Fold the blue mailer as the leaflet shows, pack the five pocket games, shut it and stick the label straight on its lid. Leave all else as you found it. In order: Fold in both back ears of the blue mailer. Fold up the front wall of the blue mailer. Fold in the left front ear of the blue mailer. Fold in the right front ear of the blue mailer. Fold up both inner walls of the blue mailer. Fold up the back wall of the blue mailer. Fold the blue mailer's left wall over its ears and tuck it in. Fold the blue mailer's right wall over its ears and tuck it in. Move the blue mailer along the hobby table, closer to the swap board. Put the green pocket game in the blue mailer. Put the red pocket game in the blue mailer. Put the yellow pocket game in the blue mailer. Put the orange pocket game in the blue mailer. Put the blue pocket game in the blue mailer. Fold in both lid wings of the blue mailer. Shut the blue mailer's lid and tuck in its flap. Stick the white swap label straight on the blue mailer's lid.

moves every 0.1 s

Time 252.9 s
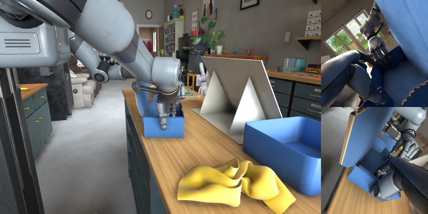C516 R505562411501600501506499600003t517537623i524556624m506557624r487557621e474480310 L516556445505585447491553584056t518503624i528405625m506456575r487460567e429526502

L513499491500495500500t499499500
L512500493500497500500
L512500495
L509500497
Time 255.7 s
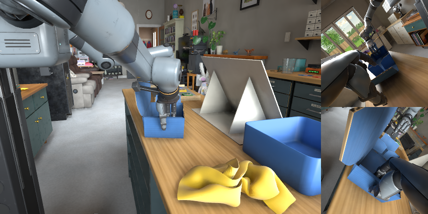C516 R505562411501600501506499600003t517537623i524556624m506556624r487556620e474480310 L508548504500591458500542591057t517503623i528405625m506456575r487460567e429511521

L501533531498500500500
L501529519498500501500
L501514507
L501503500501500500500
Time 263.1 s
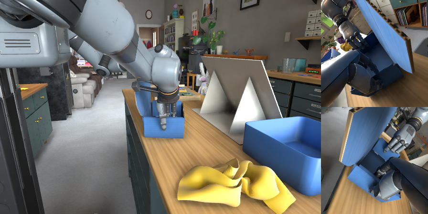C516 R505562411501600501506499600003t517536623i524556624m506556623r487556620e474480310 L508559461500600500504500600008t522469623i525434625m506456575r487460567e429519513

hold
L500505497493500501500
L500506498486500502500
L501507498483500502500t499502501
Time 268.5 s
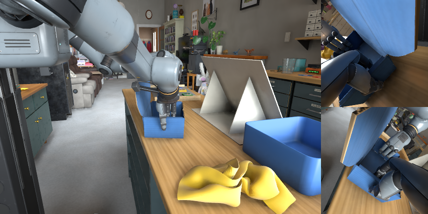C516 R505562410501600501506499600003t517537623i524556624m506556623r487557620e474480310 L506568460504599512529487595003t522472624i524449619m506456575r487460567e434517511

hold
hold
R500504499500503501500t504519493i499488495m500495498r500499500
R501501501500504501500t500499500i500499500m500499500r500499500
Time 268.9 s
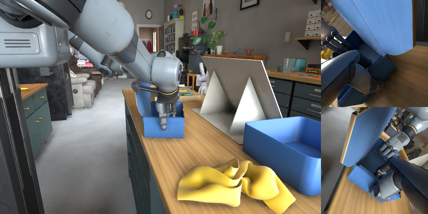C516 R505562410501600501508499600004t517536623i524556624m506557624r487557620e473480310 L506568460504599512529487595003t522472624i524449619m506456575r487460567e434517510

R502501504500499501500i500501500m500501500r500501500
R503502508500492500500t500499500i500502500m500502500r500502500
R504502510500489500500t500500499i500503500m500503500r500503500
R505502511500489500500t500502499i500504500m500503500r500503500 L500505499
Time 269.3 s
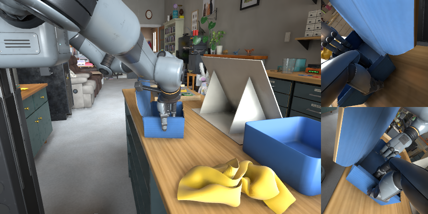C516 R506562413500600500500500600014t517527625i524558624m506558624r486559621e476481313 L506568460504599512529487595003t522472625i524450619m506456575r487460567e434517510

R505506510500491500500t500498498i501509500m500509500r499508500
R503511508500494500500t500495498i501514500m500514500r499510500 Lt498498499
R502514505501497500500t499491498i502518501m500517501r499515500 Lt498498498
R501514503t499487498i502519501m500518501r498517501 Lt499497497i500505498
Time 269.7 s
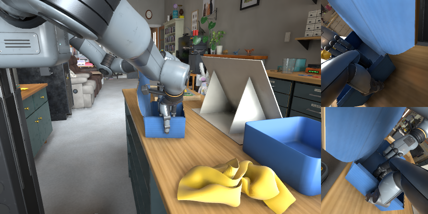C516 R507565415500600500491500600035t517517623i526569624m506569624r486568621e479483316 L506569460503599512529487595005t522474625i524450619m506456575r487460567e434518510

R501513501t499482499i502518501m500519501r498521500 Lt499493497i499506497
R501511500t500481500i502518500m500519500r498520500 Lt500489497i500508495
R500509500t500486501i501515500m500516500r499516500 Lt500485498i499509494
R500509499t501494501m500514500r499510500
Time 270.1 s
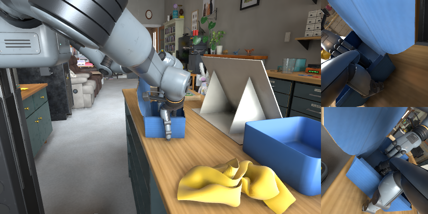C516 R508569416501600501490499600080t516495623i528595625m506589624r483594621e479486317 L506569460503599512529488595004t522475623i524453617m506456575r487460567e434518510

R500509500i500505499m500514500
R500509500m500516500 Lt499495500
Ri500501500m500518501 Lt499492500
Rm500518501 Lt500489499
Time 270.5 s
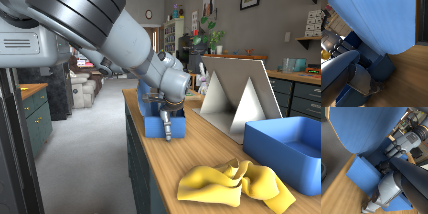C516 R508570416501600503490497599086t517494624i528600625m506594623r483599621e479486317 L506569460504599512529488595005t522476625i524453617m506456575r487460567e434518510

Rm500517501 Lt502484498i500496504
Rt499500500i500499500m500515500 Lt502482496i500495504
Lt502481495i500494504
Rt499501500 Li500494503
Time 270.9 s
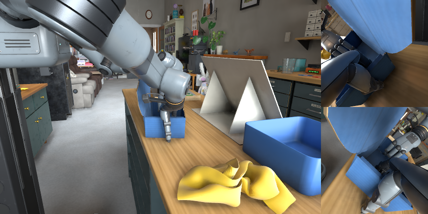C516 R508570416501600503490497599093t517493623i528599625m506607624r483599621e479486317 L506569461504599512529488595004t522472625i524447621m506456575r487460567e434518510

Rt500505501i500499500m500498501r500496500 Lt502485495i500497502
Rt500509502i500497501m500493502 Lt502487495i500502500
Rm500491501
hold
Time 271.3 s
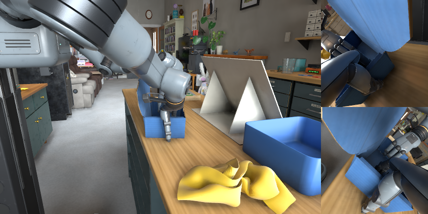C516 R508570416501600503490497599091t517495624i528597625m506607624r483595621e479486317 L506569461504599512529487595004t523470624i524444623m506456575r487460567e434518510

hold
R499508498497500500500 Lt500501501i500506497
Lt499503501i499507496
Li499508496
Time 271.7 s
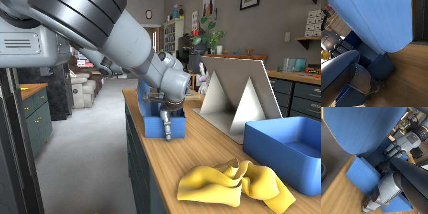C516 R508570416501600503490497599089t517496624i528598625m506606624r483595621e479486317 L506569460503599512529488595007t523475625i524448621m506456575r487460567e434518510

Li499508495
L501500500t500495499i499508495
L501496501500496500500t501492498
L501490501500493500500
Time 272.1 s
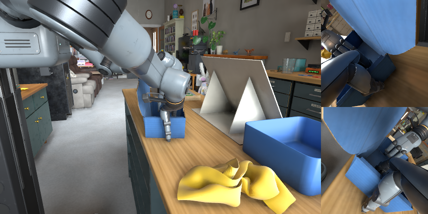C516 R508570416501600503490497599089t517497624i528598625m506606624r483595621e479486317 L506568460503599512526488596005t523474624i524451619m506456575r487460567e434518510

L501485501498494501500
L500482500496497501500
L501481501494497501500
L501482501493496502500
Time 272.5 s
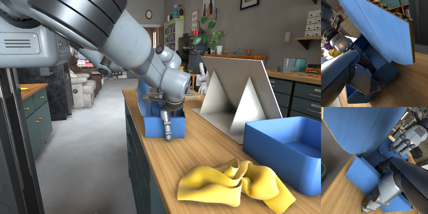C516 R508570416501600503490497599089t517497624i528598625m506606624r483595621e479486317 L506561460501600505519495598004t523474624i524451619m506456575r487460567e432517512

L501486502490495502500t500496500i500496503
L501491503486494502500t500493499
L501496503487494502500t500490498i500496503
L500499502489496502500t501487497
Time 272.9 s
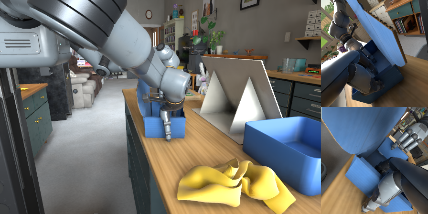C516 R508570416501600503490497599089t517497624i528598625m506606624r483595621e479486317 L506557461499599487511513599007t523474624i524445623m506456575r487460567e429519513

L500500501490497502500t502487497i500503499
L500501501490497502500t502486497i500507496
L500502501487496501500
L500503501485496501500
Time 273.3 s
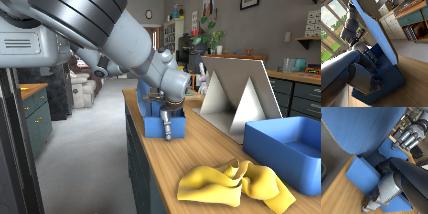C516 R508570416501600503490497599089t516497624i528598625m506606624r483595621e479486317 L506557462499595470505530595005t523472624i524446622m506456575r487460567e426521513

L500503500490498501500t500499499
L500503498496499501500t500499499i499508496
Lt501498499i499511495
Lt501495499i499512495
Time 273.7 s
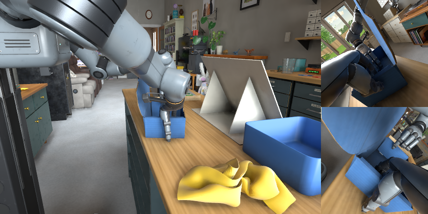C516 R508570416501600503490497599088t516497624i528598625m506605624r483595621e479486317 L506557461498593464504536593007t522475624i524449620m506456575r487460567e425523512

Lt502491498i499512494
Lt502487498
hold
hold
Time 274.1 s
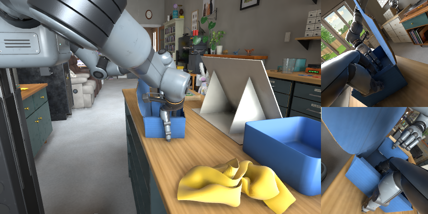C516 R508570416501600503490497599088t516497624i528598625m506605624r483595621e479486317 L506557461498593464504536593006t522475624i524450620m506456575r487460567e425523512

Lt501496500i500499500
Lt501493499
L500506499t501491499i500499500
L500509499t502488498i500502499
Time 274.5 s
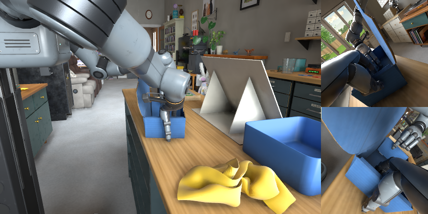C516 R508570416501600503490497599088t516497624i528598625m506605624r483595621e479486317 L506558462499593464504536593006t523473624i524446621m506456575r487460567e425523512

L500511498t502486497i500505497
L500511497t502486496i499508496
L500509497
hold
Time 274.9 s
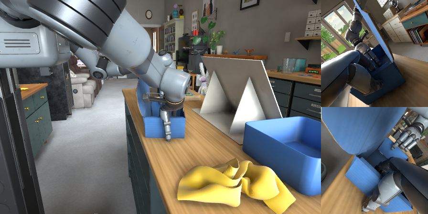C516 R508570416501600503490497599088t516497624i528598625m506605624r483595621e479486317 L506559462499593464504536593003t523471624i524446621m506456575r487460567e425523512

Lt500501500i500505499
Lt499502501i499507499
Lt500503502i499515492
Lt500499501
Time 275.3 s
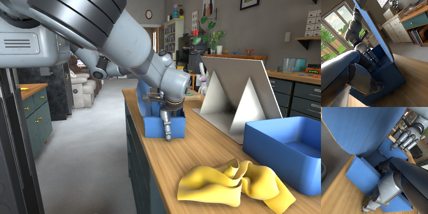C516 R508570416501600503490497599088t516497624i528598625m506605624r483595621e479486317 L506559461499593464504536593007t523476625i524451620m506457573r487460567e425523511

L500506499t501494500i499511493
Lt501489498
Lt502485496m500499504
Lt502482495
Lt502480493
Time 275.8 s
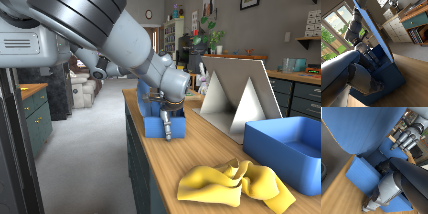C516 R508570416501600503490497599088t516497624i528598625m506605624r483595621e479486317 L506560461499593464504536593006t523476625i524451619m506456573r487460567e424523511

hold
hold
hold
L500508499
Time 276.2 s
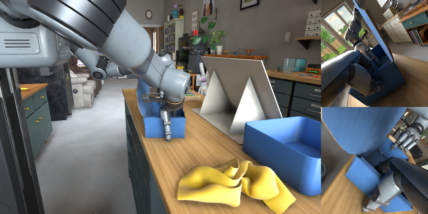C516 R508570416501600503490497599088t516497624i528598625m506605624r483595621e479486317 L506560461499593464504536593005t523474624i524451619m506456573r487460567e424523511

L500511500
L500513500t499497500
L500515500t500495500
R500508499 L500515500t500493501
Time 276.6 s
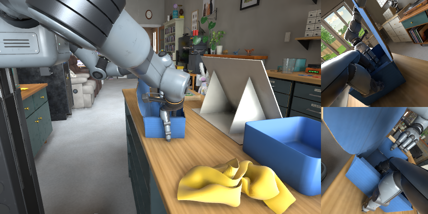C516 R508570416501600503490498599088t516497624i528598625m506605624r483595621e479486317 L506560461500593464504536593006t523476624i524451619m506455572r487460567e425523511

Lt501488500
Lt501485499
Lt501482498
R500507499 Lt500490498
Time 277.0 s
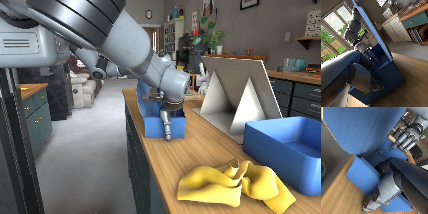C516 R508570416501600503490498599088t516497624i528598625m506605624r483595621e479486317 L506560461500594465504535593006t523475626i524450619m506455573r487460567e425523511

R501501499497498501500 L500511501t501490497i500508495m500501502
R502493498 L499508501t500496498
R501484495498502500500 L499505502t500496497
R499479492499507500500i500499500 L499502502t500495497i499508496
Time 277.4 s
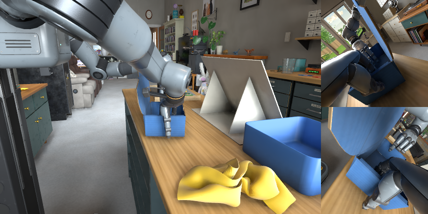C516 R508565414501600500492500600080t517502625i528596626m506601625r483595621e479484316 L506560462499593464504536593007t522476625i524451619m506455572r487460567e424523511

R496484490500509500500t500502500i500499500m500499500 L499501502t500492497m500500503
R496491490500508500500t500495498i500502499m500498500r500498500
R497496493500506500500t500497498i500499499m500495500r500496500
R498498496500504500500t500498499m500495500r500496500 Lt500492501
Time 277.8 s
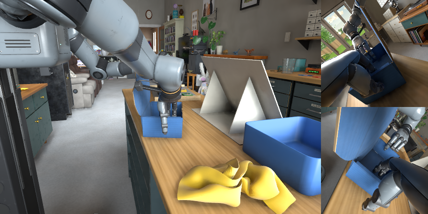C516 R506561411501600501503499600080t517499624i528595625m506597625r483593621e474480311 L505560462498593464504536593007t522477624i524452619m506455573r487460567e424523511

Rt500503500i500497500m500495500r500495500 Lt500494501
Rt500505500i500496500m500495500r500495500 Lt500493501i499508496
Rt500504500i500496500m500495500r500495500 Lt501489499
Rt500503500i500496500m500495500r500495500 Lt501486498
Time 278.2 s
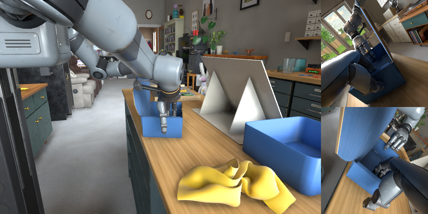C516 R506561410501600501503499600071t517504624i528591625m506591624r484587621e474479311 L505560462498593464504536593007t522476626i524451620m506455574r487460567e424523511

Rt500503500i500496500m500495500r500495500 Lt502484496
Rt500503500i500496500m500495500r500495500
Rt500503500i500496500m500495500r500495500
Rt500503500i500496500m500495500r500495500 Lt500496498
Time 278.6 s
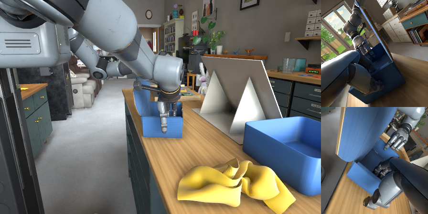C516 R506561410501600500503499600063t517507624i527587625m506586625r484581621e474479311 L505560462498593465504536593006t522475625i524450620m506455574r487460567e424523512

Rt500504500i500496500m500495500r500495500 Lt500494497
Ri500496500m500495500r500495500 Lt501492497
Rt500504500i500495500m500495500r500495500 Lt501488497
Rt500504500i500495500m500495500r500495500 Lt502484497
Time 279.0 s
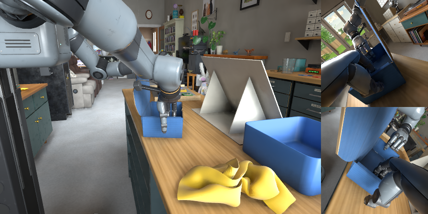C516 R506561410501600501503499600052t517511624i527581625m506579625r485575621e474479311 L505560462498593464504536593006t522476624i524451619m506455573r487460567e424523511

Rt500504500i500495500m500495500r500495500 Lt502486498
Rt500504500i500495500m500495500r500495500
Rt500504500i500495500m500495500r500495500
Rt500505500i499495500m500495500r500495500
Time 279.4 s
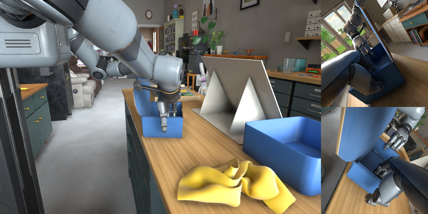C516 R506561410501600501503499600042t517516624i526575625m506573625r486568621e474479311 L505560462498593464504536593006t522475625i524451620m506455573r487460567e424523511

Rt500505500i499494500m500495500r500495500
Rt500505500i499494500m500495500r500495500
Rt500505500i499494500m500495500r500495500
Rt500505500i499494500m500495500r500495500
